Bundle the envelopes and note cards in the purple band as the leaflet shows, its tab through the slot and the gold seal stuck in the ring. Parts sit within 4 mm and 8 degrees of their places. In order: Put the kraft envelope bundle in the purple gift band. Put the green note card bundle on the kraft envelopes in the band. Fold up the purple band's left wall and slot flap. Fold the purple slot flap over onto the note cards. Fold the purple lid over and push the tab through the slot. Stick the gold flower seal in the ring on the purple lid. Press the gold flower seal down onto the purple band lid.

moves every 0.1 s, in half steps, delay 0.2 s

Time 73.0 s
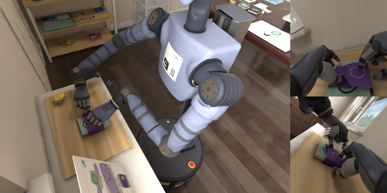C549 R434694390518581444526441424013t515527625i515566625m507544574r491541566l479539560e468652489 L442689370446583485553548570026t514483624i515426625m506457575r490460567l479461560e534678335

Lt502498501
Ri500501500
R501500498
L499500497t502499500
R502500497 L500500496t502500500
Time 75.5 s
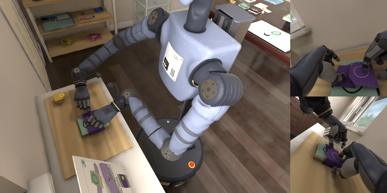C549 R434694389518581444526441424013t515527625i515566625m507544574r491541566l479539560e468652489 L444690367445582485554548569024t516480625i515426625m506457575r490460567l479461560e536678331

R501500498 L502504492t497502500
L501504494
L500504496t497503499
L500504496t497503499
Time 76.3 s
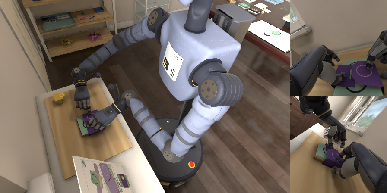C549 R435694389518581444526441424013t515527625i515566625m507544574r491541566l479539560e468652489 L445690365445583485554548569024t515480624i515426625m506457575r490460567l479461560e537679330

Ri499500500
hold
Lt498505500
hold
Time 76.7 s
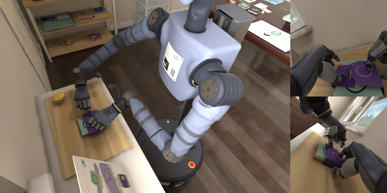C549 R435694389518581444526441424013t515527625i515566625m507544574r491541566l479539560e468652489 L445690365445583485554548569024t515480624i515426625m506457575r490460567l479461560e537678330

hold
L499502502t498505501
L498502503
L497502505
L496502507
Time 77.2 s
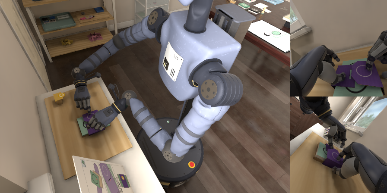C549 R435694389518581444526441424013t515527625i515566625m507544574r491541566l479539560e468652489 L445690365445582485554548569024t514480624i515426625m506457575r490460567l479461560e537678330

L495504509t500506500
L496504507
L497504505t502507500
Lt502508501
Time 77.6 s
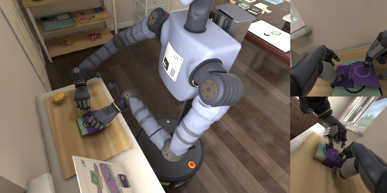C549 R435694389518581444526441424013t515527625i515566625m507544574r491541566l479539560e468652489 L445690367446583485554548569023t513479624i515426625m506457575r490460567l479461560e537679331

Ri500499500 Lt502508501
hold
hold
hold
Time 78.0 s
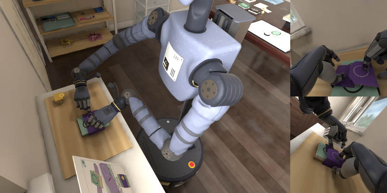C549 R435694389518581444526441424013t515527625i515566625m507544574r491541566l479539560e468652489 L444690367446583485554548569024t515480624i515426625m506457575r490460567l479461560e536678332

hold
hold
Lt500508501
R500502500
R499504502
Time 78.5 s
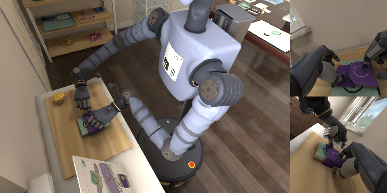C549 R435694389518581444526441424013t515527625i515566626m507544574r491541566l479539560e468652489 L444690367445583485554548569024t515480624i515426625m506457575r490460567l479461560e536678332

R499506502 L499504502
L499502502
L499500502
R498502499 L500494500
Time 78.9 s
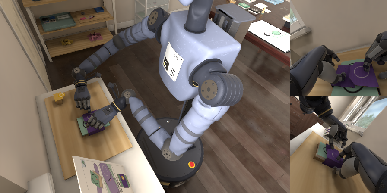C549 R434695390518581444526441424013t515527625i515567626m507544574r491541566l479539560e468652489 L444689367445583485554548569024t516481624i515426625m506457575r490460567l479461560e536678332

Ri500499499 L501488498
L500484496
L500484496t500496499
Ri500499500 L501488498t500494499
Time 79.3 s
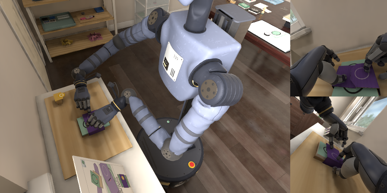C549 R434695389519581444526441424013t515527625i515566625m507544574r491541566l479539560e468652488 L444688367446583485554548569031t515488625i515426625m506457575r490460567l479461560e536678331

hold
Lt500497500
hold
hold
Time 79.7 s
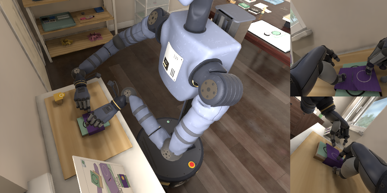C549 R434695389518581444526441424013t515527625i515566625m507544574r491541566l479539560e468652488 L445686366446583485554548569025t516481624i515426625m506457575r490460567l479461560e536678331

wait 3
R502498501
R501496503
R498494503
R498492503e493488505
R498492503i500501500e494490503
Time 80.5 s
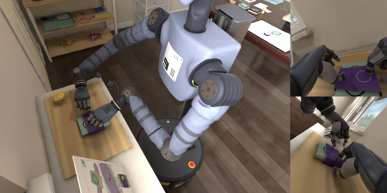C549 R434695390518581444526441423013t515527625i515566625m507544574r491541566l479539560e468652489 L445686367446583485554548569025t516481624i515426625m506457575r490460567l479461560e536678331

hold
hold
hold
R499492502
R496482507504502500500t500503500i500497500
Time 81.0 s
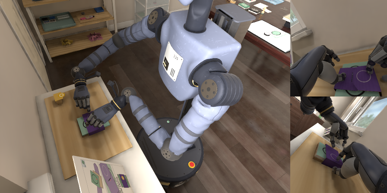C549 R434694390519581444526441424013t515527625i515566625m507544574r491541566l479539560e468651490 L445686367446583485554548569025t516481624i515426625m506457575r490460567l479461560e536678331

R489472512514508503500t500504499i500498500
R483468518524516506500t501508498i501494499m500500498r500500498l500500498
R476470523533530507500t500501500i499500500m499500500r499500500l501500500
R468474528538544505500t500503499i500497499m499500500r499500500l500500499
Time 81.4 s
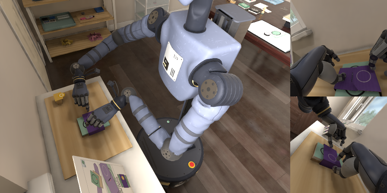C549 R431689393513586452522450416007t515532624i516564625m507544574r491541566l479539559e466645494 L445686367446583485554548569025t516481624i515426625m506457575r490460567l479461560e536678331

R460482539532556504500t499497501i499501501m500500501r500500501l500500501
R455488548520562502500t500501500i500498500
R461496549504558500500t500505499i501494499m500500498r500500498l500500498
R468502544496550503500t500498500i500501500m500500501r500500501l501500500
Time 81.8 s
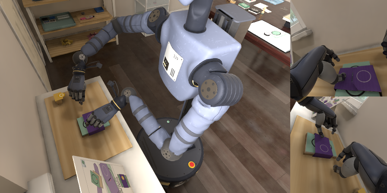C549 R422685402496596471487471405006t515532624i515563625m506544574r490540566l478539559e466631505 L445686366445583485554548569025t516481624i515426625m506457575r490460567l479461560e536678331

R471506543494546503500m500500501r500500501
R471506539491544504500l500500501
R472508535487542507500t500498501
R474508531485542510500
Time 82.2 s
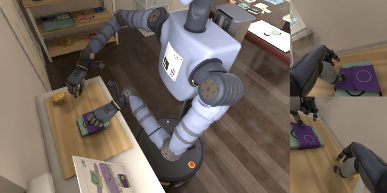C549 R415686412483594471456466417008t515531624i515563625m506544574r490540566l479539559e472627512 L445686367446583485554548569025t516481624i515426625m506457575r490460567l479461560e536678331

R472510530484540512500e565582506
R470510525480538519500
R469512522479536525500
R469514522477536529500
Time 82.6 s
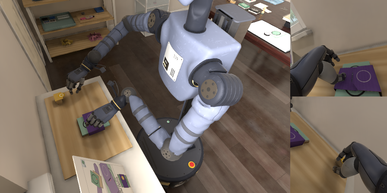C549 R409687417466587465439451438009t515530625i515563625m506544574r490540566l478539559e485643513 L445686366446583485554548569025t516481624i515426625m506457575r490460567l479461560e536678331

R471516518475534532500
R476518514476530535500
R485516510484520525500
R493510505493510512500
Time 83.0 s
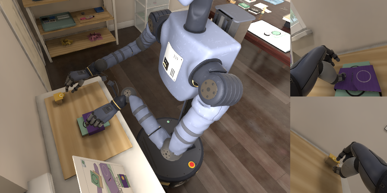C549 R402689421439569462441428463009t515530625i515563625m506544574r490540566l478539559e508670497 L445686367446583485554548569025t516481624i515426625m506457575r490460567l479461560e536678331

R496504503497506505500
hold
hold
hold
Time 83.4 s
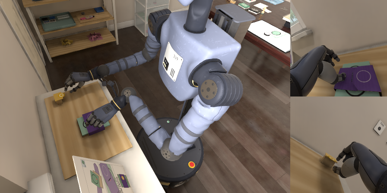C549 R401690422433564463444423469009t515530625i515563625m506544574r490540566l478539559e513675490 L445686367446583485554548569025t516481624i515426625m506457575r490460567l479461560e536678331

R493500496 L498498499502506497500
R486500492 L496494500506514494500e498492476
R477500487 L494490499508526490500
R472500484t500505500i500497500 L492488498510538487500
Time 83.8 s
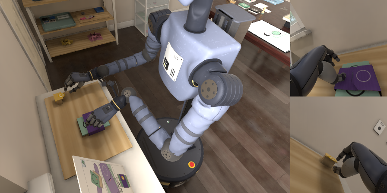C549 R399690421433564463444423469009t515530625i515563625m506544574r490540566l478539559e512675489 L444685367447584489558545567025t516481624i515426625m506457575r490460567l479461560e535678329

R476500486t500506500i500496500 L489486499508548486500
R483500490t500506500i500496500 L486484501508556486500e494466421
R490500494t500505500i501496500 L484484505506562490500e490454412
Rt500505500i501496500 L481484505503568495500e487442408
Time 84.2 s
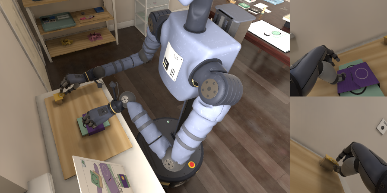C549 R394690418433564463444423469002t515535625i516560625m506544574r490540566l478539559e507676486 L442683368456589511582535545025t516481624i515426625m506457575r490460567l479461560e535673315

Rt500505500i501496500 L480488507501572498500e482432410
R500500500t500505499i500496500 L479492509501574498500
Ri500496500 L477496508502572501500
Rt500501500i500495500 L478498506503566504500
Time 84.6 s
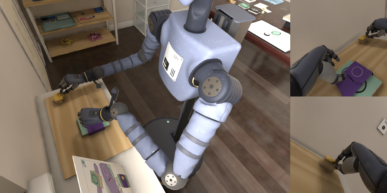C549 R393690418433564463444423469000t515540625i517555626m506544574r490540566l478539559e506676486 L438681371471590531595532497025t516481624i515426625m506457575r490460567l479461560e531659297

Rt500506498i500496498r500500499 L482500504506552506500
R499500502501500498500t501510497i502493497m500500497r500500497l501500498 L485502503507538508500e459418470
R498500499t501514495i502491496 L486504504507532508500e456416480
R498496499503500495500m500500497r500500497l501501497 L490504501507526508500e464438491
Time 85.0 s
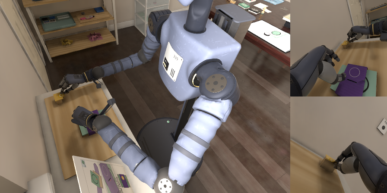C549 R393690418433565463443424469000t515541625i516553625m506544573r490540565l479539559e506676486 L435680373482588544585536461025t516481624i515426625m506457575r490460567l479461560e522641287

R497496498506498490500m500500497r500500497 L489504499507520508500e481476501
R497494498508498486500m500500497r500500497l500500498 L491506500507516508500e500522512
R497494498510500483500i501490496m500500497r500500497l500500498 L492502502507516508500e513548518
R497494498515500474500m500500497r500500497l500500498e439450544 L495502504506514506500
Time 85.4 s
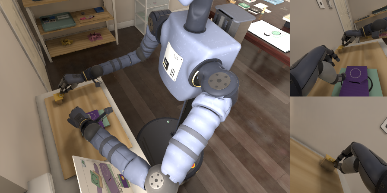C549 R393690417438571465438429466000t515543624i517553625m506544569r490540561l479540556e501672490 L433681373484585550575544450025t516481624i515426625m506457575r490460567l479461560e518635287

R497490498516500472500m500500497l500501498 L499502502504508505500
R496488500512500479500m500500497r500501497l500501498 L499502502
R498488499507500488500 L500500500
R500490500t502511496m500501498l500501498
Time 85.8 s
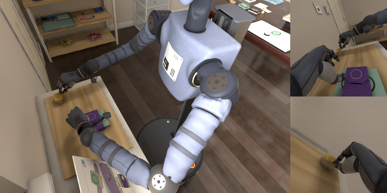C549 R392689417452583473427445460000t515543624i516553625m506544565r490541558l479541553e490662498 L432681373485583554570548447025t516481624i515426625m506457575r490460567l479461560e520642290

R503492499m500501498r499501499
hold
hold
hold
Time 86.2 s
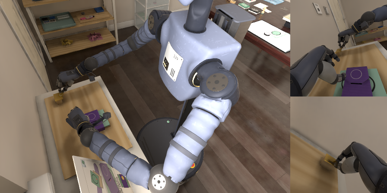C549 R393687417453585474426447459000t515542624i516553625m506545563r490542556l478542551e488661499 L432681373485583554570548447025t516481624i515426625m506457575r490460567l479461560e520642290

R500494500
R500488500
R505480496e493490508
R516476488499500502500
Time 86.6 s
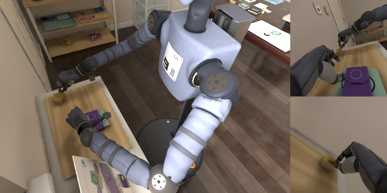C549 R393686417453585474426447459000t515542624i516553625m506545563r490542556l478542551e488660499 L432681373485583554570548447025t516481624i515426625m506457575r490460567l479461560e520642290

R533472477498500503500
R550474464497502505500
R569482449495502509500
R585492438494502510500
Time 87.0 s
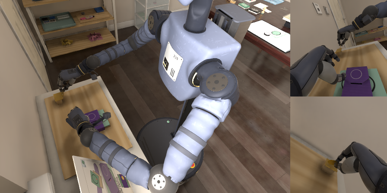C549 R399680412451583473427444460000t515542624i516553625m506545563r490542556l478542551e490663498 L432681374485583554570548447025t516481624i515426625m506457575r490460567l479461560e520642290

R596502430493502512500
R603510427495502513500
R599518429495502513500e605550430
R589522435493502512500e604536432
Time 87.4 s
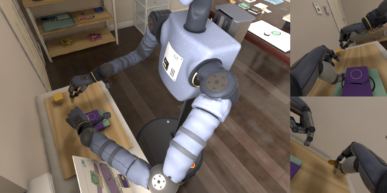C549 R419680398444577470432436464000t515542624i516553625m506545563r490542556l478542551e508676485 L432681373485583554570548447025t516481624i515426625m506457575r490460567l479461560e520642290

R573528447495502509500e598524440
R555532459497500505500
R535528474499500502500
R518522487503500495500e508502493
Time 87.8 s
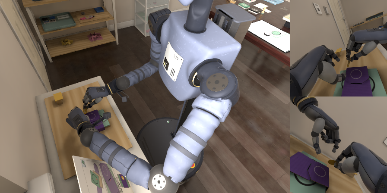C549 R436685386438572468436431467000t515542624i516553625m506545563r490542556l478542551e529682472 L432681373485583554570548447025t516481624i515426625m506457575r490460567l479461560e520642290

R506516494508500486500e468500512
R498512499510500478500
R497508501515500469500
R498504499518500464500
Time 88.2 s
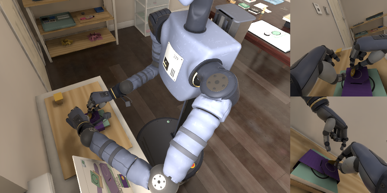C549 R438690384445579472430438464000t515542624i516553625m506545563r490542556l478542551e526682472 L432681373485583554570548447025t516481624i515426625m506457575r490460567l479461560e520642290

R497502496517500466500
R497500496517498470500
R498500499513498477500
R500500500508500486500
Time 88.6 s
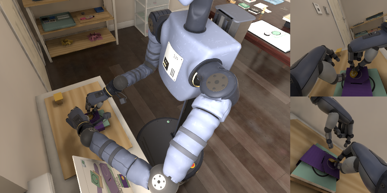C549 R438691384466593483418462458000t515542624i516553625m506545563r490542556l478542551e513682469 L432681373485583554570548447025t516481624i515426625m506457575r490460567l479461560e520642290

R500500500
hold
hold
R500500500500502500500 L501504507
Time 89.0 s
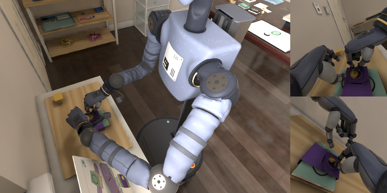C549 R438691384472595486415469457000t515542624i516553625m506545563r490542556l478542551e510682467 L432681373485583554570548447025t516481624i515426625m506457575r490460567l479461560e520642290

R500500500500504500500 L499508513
R503500499500504500500 L501514523
R503500499500504500500 L501518528
L501520531
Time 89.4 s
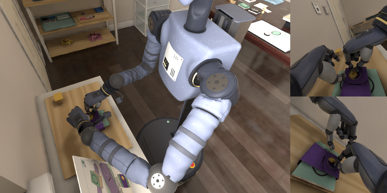C549 R439691384472595487415469458000t515543624i516553625m506545563r490542556l478542551e511683466 L432683376485583554570548447025t516481624i515426625m506457575r490460567l479461560e519642291

L503522527
L503520520
L501516510
R500502500 L501512503
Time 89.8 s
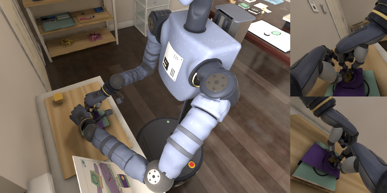C549 R439691384472595487414469459000t515542624i516553625m506545563r490542556l478542551e511683465 L432688382485583554570548447025t516481624i515426625m506457575r490460567l479461560e517645295

Rt502508497i501493497r500501500 L502512501
Rt501503499i501497499 Lt499501500
Rt500499500i500501500r500499500 Lt498503500
Rt500497500i500502500r500499500
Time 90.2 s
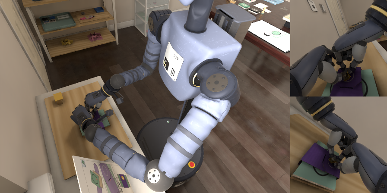C549 R439691384472595487414469459000t515543624i516554625m506545563r490542556l478542551e511683465 L433689382485583554570548447022t516479624i515426625m506457575r490460567l479461560e517646295

Rt500496500i499503500 L501508503t498504501
Rt500494501i499504500 Lt498505501
Rt500491501i499506500m500498503r500500503l500499504 Lt498506501
Rt500489501i499507500m500499503r500499503l500499503
